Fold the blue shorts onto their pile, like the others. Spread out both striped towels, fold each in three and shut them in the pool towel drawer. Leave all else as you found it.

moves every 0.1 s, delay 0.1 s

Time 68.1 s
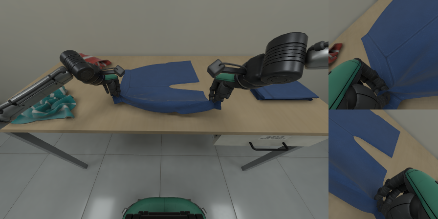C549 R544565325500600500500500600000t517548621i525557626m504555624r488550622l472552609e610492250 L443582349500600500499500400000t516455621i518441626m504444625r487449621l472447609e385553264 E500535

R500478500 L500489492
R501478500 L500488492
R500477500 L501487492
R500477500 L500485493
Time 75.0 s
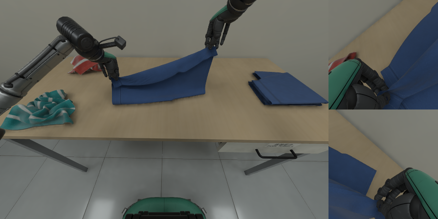C549 R545538372500600501494500600000t517548621i525557626m504555624r488550622l472552609e595509279 L444568361500600500506500400000t516455621i518441626m504444625r487449621l472447609e393549275 E500535

R505499485 L505499486 B513504501
R506499485 L505499486 B514504501
R507500485e511505492 L506500486 B515505501
R506499484 L506500485 B516505501
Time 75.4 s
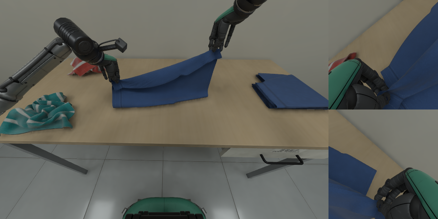C549 R547538366500600501494499600000t517548621i525557626m504555624r488550622l472552609e600509275 L446567355500600500506500400000t516455621i518441626m504444625r487449621l472447609e391550273 E500535

R506500484499501500500 L506501485 B516505502
R506499484 L506499485 B516505502
R506499483 L506499484500501500500e496497495 B516505501
R506499482 L506499484 B516505501
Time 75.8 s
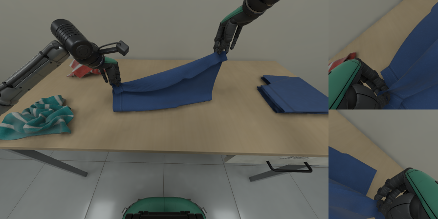C549 R550538359500600500495500600000t517548621i525557626m504555624r488550622l472552609e605510270 L449567348500600500506500400000t516455621i518441626m504444625r487449621l472447609e389550271 E500535

R507499482 L507499484 B516505501
R507500483 L507500483 B517505502
R507499483 L506500484 B517505502
R506499483 L506500484 B517505501
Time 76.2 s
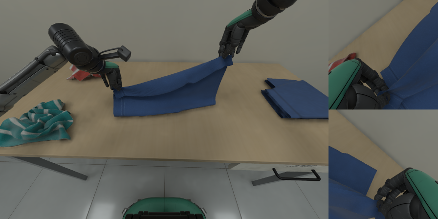C549 R552539352500600500495500600000t517548621i525557626m504555624r488550622l472552609e610511265 L452568342500600500505500400000t516455621i518441626m504444625r487449621l472447609e388550270 E500535

R506499482e510507488 L506499484 B517505501
R507499482500501500500 L507498483 B517505501
R507500483 L506500484499501500500 B516505502
R506499484 L506500485 B516504501
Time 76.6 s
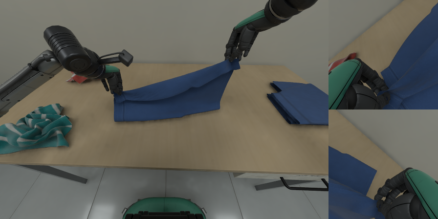C549 R555538344500600500496500600000t517548621i525557626m504555624r488550622l472552609e614513260 L454567335500600500505500400000t516455621i518441626m504444625r487449621l472447609e387550268 E500535

R505499483 L505499484 B516504501
R506499484 L506499484 B516505501
R506500485 L506500486 B515505502
R505499485 L505500486 B514504501
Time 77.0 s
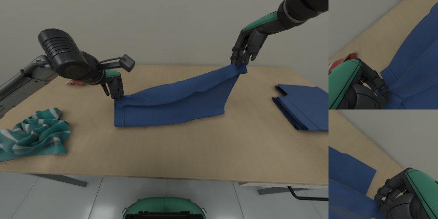C549 R558538337500600500496500600000t517548621i525557626m504555624r488550622l472552609e617515254 L457567327500600500504500400000t516455621i518441626m504444625r487449621l472447609e385551268 E500535

R505499485 L505500486 B514504501
R506499485 L506499487 B513504501
R505500487 L505499488500501501500 B512504501
R504499488 L504500488 B512503501
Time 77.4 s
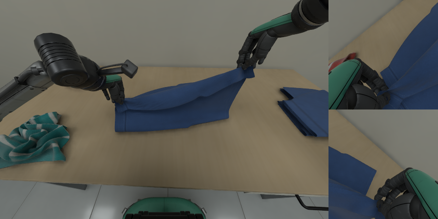C549 R560538331500600500496500600000t517548621i525557626m504555624r488550622l472552609e620516249 L459567323500600500504500400000t516455621i518441626m504444625r487449621l472447609e386551267 E500535

R504499488500501500500 L504499489e499497500 B511503501
R504499490 L504500490 B510503501
R504499490 L504499491 B509503501
R503499490 L503499491 B509503501
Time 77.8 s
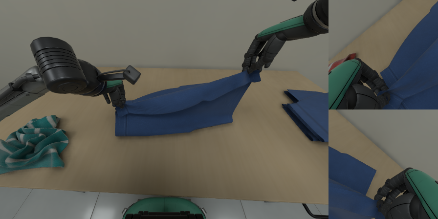C549 R562538326500600500497500600000t517548621i525557626m504555624r488550622l472552609e621518245 L461568317500600500503500400000t516455621i518441626m504444625r487449621l472447609e386551267 E500535

R502500492 L502499493 B508502501
R502500493 L502500494 B507502500
R502499494 L502500494 B505502500
R502499495 L502499495 B504502500
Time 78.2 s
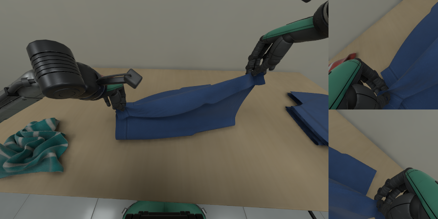C549 R563539323500600500497500600000t517548621i525557626m504555624r488550622l472552609e622519242 L462568315500600500503500400000t516455621i518441626m504444625r487449621l472447609e386551267 E500535

R501499496 L501499496 B504501501
R501499497 L501499497
B502500500
hold
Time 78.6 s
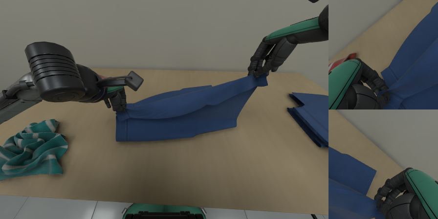C549 R564538322500600500497500600000t517548621i525557626m504555624r488550622l472552609e623519241 L462568313500600500503500400000t516455621i518441626m504444625r487449621l472447609e386551267 E500535

L500499499
hold
hold
hold
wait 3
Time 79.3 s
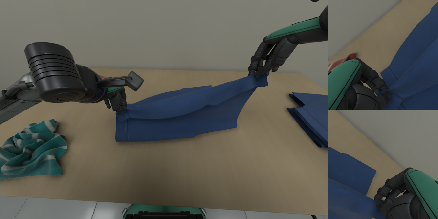C549 R564538321500600500497500600000t517548621i525557626m504555624r488550622l472552609e623519241 L462568313500600500503500400000t516455621i518441626m504444625r487449621l472447609e386551267 E500535

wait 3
R500504505 L500501502
R499508511 L499503504
R499512516 L499505506
R499514519 L498506507
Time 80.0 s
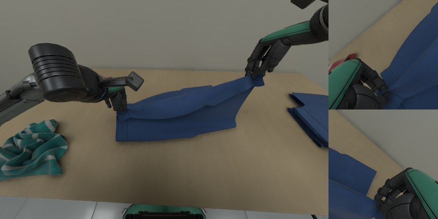C549 R563541325500600500497500600000t517548621i525557626m504555624r488550622l472552609e622519242 L462568314500600500503500400000t516455621i518441626m504444625r487449621l472447609e386551267 E500535

R499516521500499500500 L499507507500499500500
R498518522 L499507508
R498519523 L499507508
R499520523e495494510 L498508509
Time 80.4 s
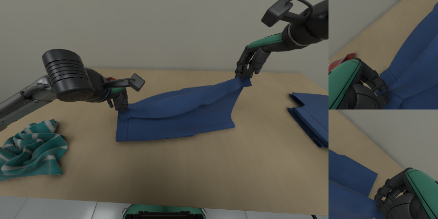C549 R563548334500600500496500600000t517548621i525557626m504555624r488550622l472552609e621518247 L462572318500600500504500400000t516455621i518441626m504444625r487449621l472447609e386552267 E500535

R499520523e494491511 L498508509
R499519522 L498508508
R499520521 L499508507
R499520519 L499508506
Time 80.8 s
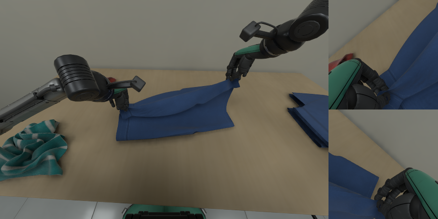C549 R562557344500600500496500600000t517548621i525557626m504555624r488550622l472552609e618516253 L461575321500600500504500400000t516455621i518441626m504444625r487449621l472447609e386553266 E500535

R499519517e494496510 L499507506
R499519516 L499507506
R499519516 L500508506500499500500
R499520516 L500508506
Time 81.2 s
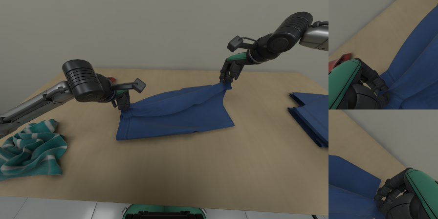C549 R562565351500600500496500600000t517548621i525557626m504555624r488550622l472552609e615514258 L461578324500600500504500400000t516455621i518441626m504444625r487449621l472447609e387554266 E500535

R499521517e491496513 L499509506499500500500
R500522516e491495512 L499508505
R499521515e490496513 L499508505499500499500
R500522514e490498513 L499509505
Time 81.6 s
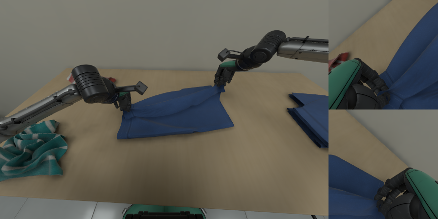C549 R562575358500600500496500600000t517548621i525557626m504555624r488550622l472552609e612514264 L461583327500600498504498400000t516455621i518441626m504444625r487449621l472447609e387556266 E500535

R500519514e490497512 L500507505499500500500
R500518512e489496512 L500507504498500500500
R499516510e490497511 L500506503
R500513509e492499509 L500506503499500500500
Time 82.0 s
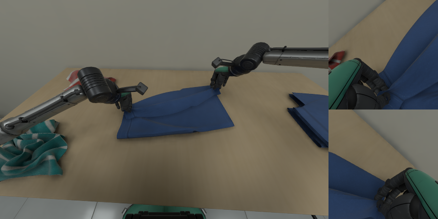C549 R561584365500600500496500600000t517548621i525557626m504555624r488550622l472552609e606512270 L461586329500600496504496400000t516455621i518441626m504444625r487449621l472447609e388557266 E500535

R500511507 L500505503
R500508506 L500503502
R500504503
hold
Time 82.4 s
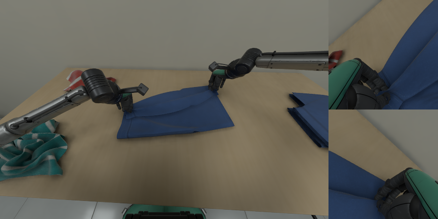C549 R561588367500600500496500600000t517548621i525557626m504555624r488550622l472552609e604512273 L461588330500600495504495400000t516455621i518441626m504444625r487449621l472447609e388557266 E500535

hold
hold
L500500500499500500500
Rt502521489i495480492m501493497l500501500 L500500500500500500500t503476488i502520492m501509497
R500499500502500500500t500509496i496488495m500496498r500503500l500503500 L500499500502500500500t501488495i502513495m501505498r500497500l500497500
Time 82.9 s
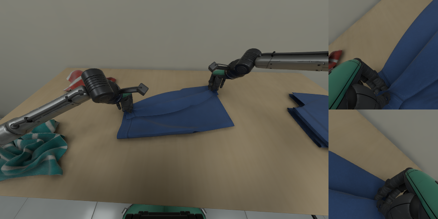C549 R561588367500600500496500600000t517548621i524557626m504555624r488550622l472552609e604513273 L461588330500600495504495400000t516455621i518441626m504444625r487449621l472447609e388557266 E500535

R500498500504500500500t499492502i497498498m500503500r500507500l500507500 L499499499504500500500t499505502i502503499m500498500r500492500l500494500
R500498499505500501500t499486504i498502499m500504501r500507500l500507500 L499498499505500500500t498511503i502500500m500497500r500492500l501494500
R500498499505500501500t500483504i498503499m501506501r500508500l499507500 L500498499506500501500t497514502i502498499m500494500r500492500l500493500
R500499499505500500500t500486502i499505500m500505500r500507500l500506500 L500498500507500501500t498512501i501497499m500495500l500494500
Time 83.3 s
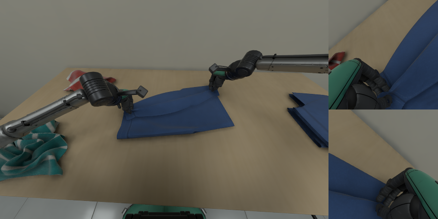C549 R561587367499600506496494600004t515539623i521558625m504558625r488557622l472559609e605513272 L461587330500600501504501400006t516462624i521441626m504442625r487442621l473441609e387557265 E500535

R500498500506500500500t500493500i500505500m500505500r500506500l501506500 L500498500508500500500t499507500i500497499r500496500l500495500
R500498500507500500500r500505500l501505500 L499498499508500500500i500496500m500497500r500496500l500495500
R500498499507500501500t500498500i501504500m500504500r500505500l501505500 L500498499508500500500t500503500i500495501m500495500r500495500l500495500
R500498499507500501500t500498500i500504500m500504500l500504500 L500497500508500501500t500502500m500496500l500496500
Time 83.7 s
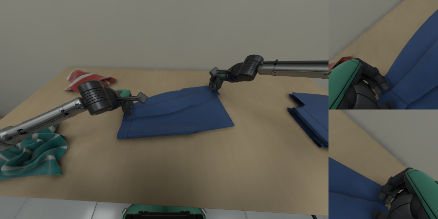C549 R561586368499599516496484599020t515529624i521564625m504564625r488565622l472567609e608514269 L461586330500599513504513401021t515472624i521436625m504436625r487435621l472433609e385558262 E500535

R499498499506500500500t500495500i500505500m500505500r500505500l500505500e504500495 L499498500508500501500t500504500i500495500m500495500r500495500l500495500
R499499499506500500500t500496500 L499498499507500500500
R499498500506500500500t500495500i500504500m500504500r500504500l500504500 L499498499507500500500t500504500i500496500m500496500r500496500l500496500
R500498500506500501500i500503500m500503500r500503500l500503500 L500498499506500500500t500504500i500497500m500497500r500497500l500497500
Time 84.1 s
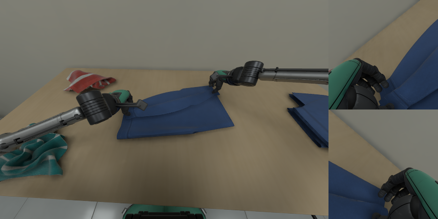C549 R561586368499597524496476597029t515525624i521569625m504569625r488570622l472571609e609515267 L460586330499597523504523403029t515475624i521431625m504431625r487430621l472428609e384558260 E500535

R500498499505500501500t500495500i500505500m500505500r500505500l500505500e502501498 L501499499505500500500t500505500i500495500m500495500r500496500l500495500
R500499499504500500500 L500499500504500500500r500496500
L500499500503500500500
hold
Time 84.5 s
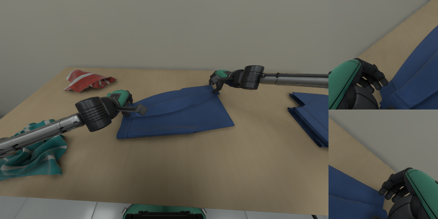C549 R561585368499595531496469595039t515520624i521574625m504574625r488575622l472577609e611516266 L460585330499595530504530405039t515480624i521426625m504426625r487425621l472423609e383558258 E500535

hold
hold
R495498493500499500500 L506498498e504499506
R489495486500498500500 L512496497498500500500
R486493481500497500500 L518494495497500500500
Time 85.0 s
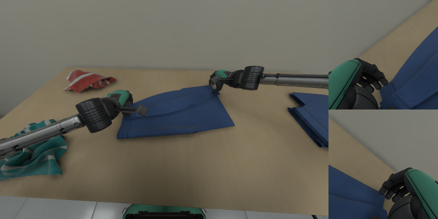C549 R560585367499595530495470595040t515519624i521574625m504574625r488575622l472577609e611516265 L461585330499595530504530405040t515480624i521426625m504425625r487425621l472423609e384558259 E500535

R484494478500497500500 L520495494497500500500
R483496477500497500500 L521496494498500500500
R484497478 L521498495498500500500
R485500480 L521500496
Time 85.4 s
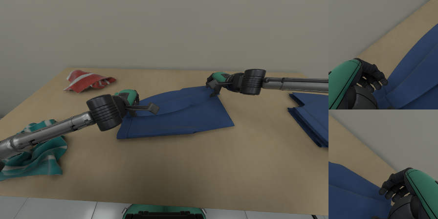C549 R553582357497595531491469595040t515519624i521574625m504574625r488575622l472577609e614515261 L470583328499596526504526404040t515480624i521426625m504425625r487425621l472423609e392562267 E500535

R487504481 L520504497
R488508482 L519508497
R489509483 L518510498
R491509487e499500502 L514510498
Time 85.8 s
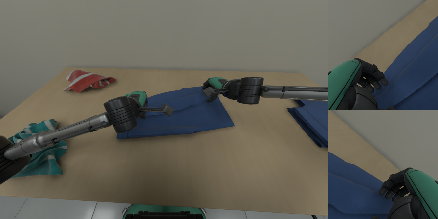C549 R548584350497595531491469595040t515519624i521574625m504574625r488575622l472577609e614516261 L478584326499597526504526403040t515480624i521426625m504425625r487425621l472423609e398565271 E500535

R493508491e497497504 L510508499
R495506496e496495505 L505506501
R497504501e496496506 L500505502
R498503505e495496506 L498503504
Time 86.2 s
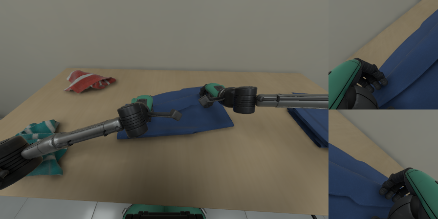C549 R544588346497595531491469595040t515519624i521574625m504574625r488575622l472577609e613516263 L482589327499597526504526403040t515480624i521426625m504425625r487425621l472423609e402568272 E500535

R498502507 L497502507
R498501508 L497501509
R498501509 L497500509
R497500510 L497500510
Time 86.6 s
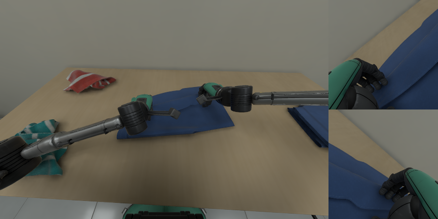C549 R544588349497595531491469595040t515519624i521574625m504574625r488575622l472577609e611515265 L481589329499597526504526403040t515480624i521426625m504425625r487425621l472423609e401568272 E500535

R496500511 L496500511e498495502
R495500513 L495500513e497494502
R495500515 L494499514
R495499515 L495499514
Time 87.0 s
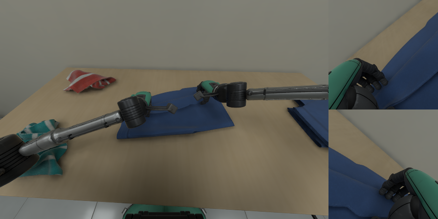C549 R542589353497595531491469595040t515519624i521574625m504574625r488575622l472577609e608514269 L480589334499597526504526403040t515480624i521426625m504425625r487425621l472423609e400566273 E500535

R495500514 L495499514
R495500511 L496500512
R496499508 L496500509
R498499505
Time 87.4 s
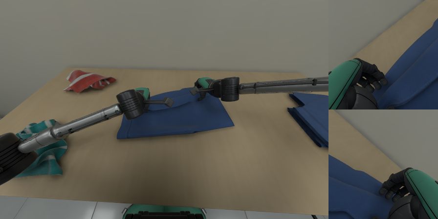C549 R540589359497595530491469595040t515519624i521574625m504574625r488575622l472577609e604513273 L478589339499597526504526403040t515480624i521426625m504425625r487425621l472423609e400565273 E500535

L499499501
hold
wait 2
L500500500
R499500503 L499500503
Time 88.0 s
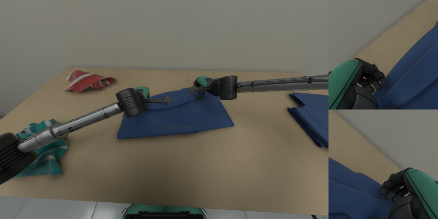C549 R540589361497595531491469595040t515519624i521574625m504574625r488575622l472577609e603513274 L477589341499597526504526403040t515480624i521426625m504425625r487425621l472423609e400565273 E500535

R497500508 L497500507
R496499511 L496499510
R495499512 L495499512
R495500513 L495499513
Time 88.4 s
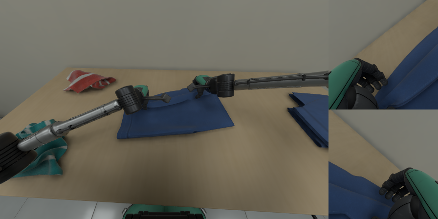C549 R538588365497595531491469595040t515519624i521574625m504574625r488575622l472577609e600513277 L476589345499597526504526403040t515480624i521426625m504425625r487425621l472423609e400564273 E500535

R495500514 L495500514
R495500515 L495500514
R494500516 L494500515
R494500516 L494500515
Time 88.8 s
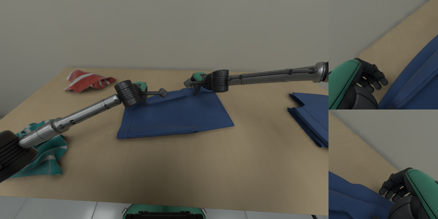C549 R536589370497595530491469595040t515519624i521574625m504574625r488575622l472577609e597513280 L474589350499597526504526403040t515481624i521426625m504425625r487425621l472423609e400564274 E500535

R494499515 L494500515e500495503
R495499515t500501500 L495499515
R495500515 L495499515
R495500514 L495500514
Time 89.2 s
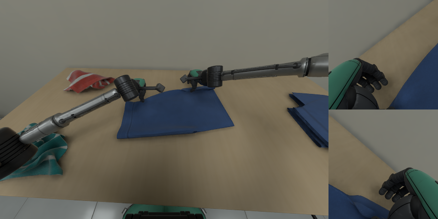C549 R534589377497595530491469595040t515519624i521574625m504574625r488575622l472577609e592513283 L472589357499597526504526403040t515481624i521426625m504425625r487425621l472423609e400562275 E500535

R495499513 L495500513
R496500511e494506505 L495499512
R497500510e498512504 L496498511
R497496509e500510502 L496495510
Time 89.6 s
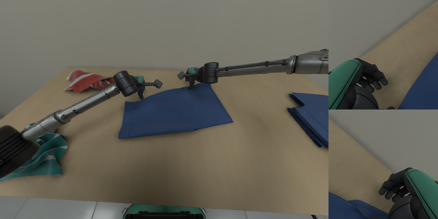C549 R532589382497595530491470595041t515519624i521574625m504574625r488575622l472577609e588514286 L469589362499597526504526403040t515481624i521426625m504425625r487425621l472423609e401562276 E500535

R498491508e499503501 L497491509
R498485507e500500500 L497485508
R497480506e500496499 L497480508
R498481504e500496499 L497481506
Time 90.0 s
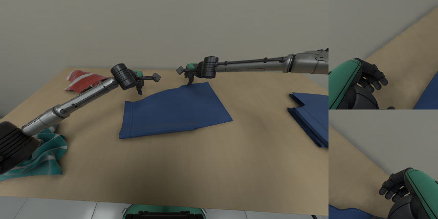C549 R531584385497595530491470595040t515519624i521574625m504574625r488575622l472577609e588516287 L468585366499597526504526403040t515481624i521426625m504425625r487425621l472423609e402560278 E500535

R498483503e500496499 L498484505
R500491502 L499491502
R500497501 L500497500
hold
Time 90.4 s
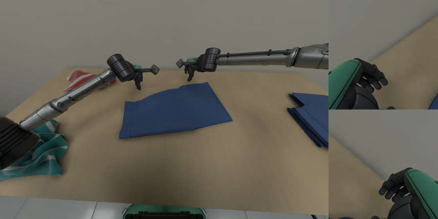C549 R530579387497595530491469595040t515520624i521574625m504574625r488575622l472577609e587515287 L467580368499597526504526403040t515481624i521426625m504425625r487425621l472423609e402558280 E500535

hold
R498499497501495498500t500499500i500501500m500501500r500501500l500501500 L505500495500504501500t500501500i500499500m500499500r500499500l500499500
R497499494502491497500t500498500i500502500m500502500r500502500l500502500 L511500491500509502500t500502500i500498500m500498500r500498500l500498500
R496500493502489496500 L514500488500511503500
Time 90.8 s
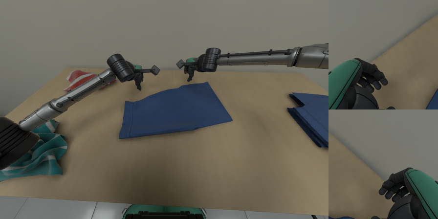C549 R529579385497595532484468594041t515519624i521575625m504575625r488576622l472578609e588514286 L470580366499597526498526403042t515481624i521425625m504425625r487424621l472422609e402558279 E500535

R496500493502488495500t500497500i500502500m500502500r500502500l500502500 L515500486500512503500t500503500i500498500m500498500r500498500l500498500
R495500492502486495500t500498500 L516500485500514504500t500502500
R495500492502485495500t500498500i500502500m500502500r500502500l500502500 L517500485500515504500t500502500i500498500m500498500r500498500l500498500
R495500491503485495500 L518499484500515504500
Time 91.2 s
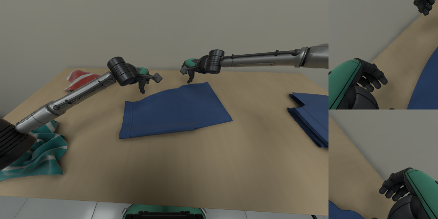C549 R528579383498594534467468589046t515517624i521577625m504577625r488578622l472579609e590513285 L475580361499596526480525405046t515484624i521423625m504423625r487422621l472420609e401558278 E500535

R495500491503484494500t500498500i500502500m500502500r500502500l500502500 L519499483500515504500t500502500i500498500m500498500r500498500l500498500
R495499491503483494500 L520500483499516504500e498495501
R494500490502483494500t500498500i500502500m500502500r500502500l500502500 L521500482499517504500t500502500i500498500m500498500r500498500l500498500
R493500490502483494500e495487498 L520500482500517504500
